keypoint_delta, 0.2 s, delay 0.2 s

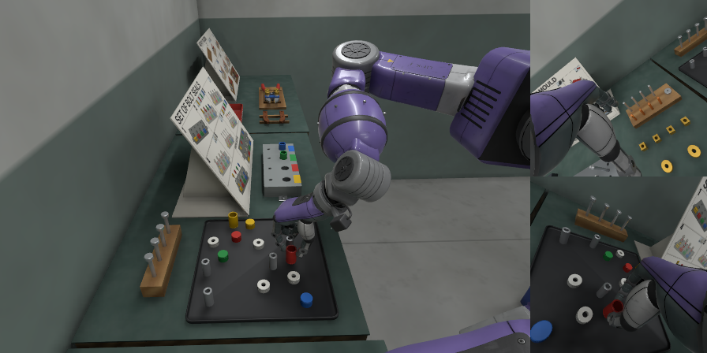R 48 470 464, 0 100 0, -88 0 48, 9, tips 15 30 125, 16 65 125, 6 44 74, -10 40 66. L 98 284 89, 0 100 0, 100 0 1, 96, tips 15 12 123, 21 -106 124, 4 -106 125, -13 -107 122. Base. Camera 516, -1 54 84, 100 1 0

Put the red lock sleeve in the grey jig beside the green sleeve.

R500455553493501507507501495t501512497i502488497m500500496r500500496 L500500500 B500500500
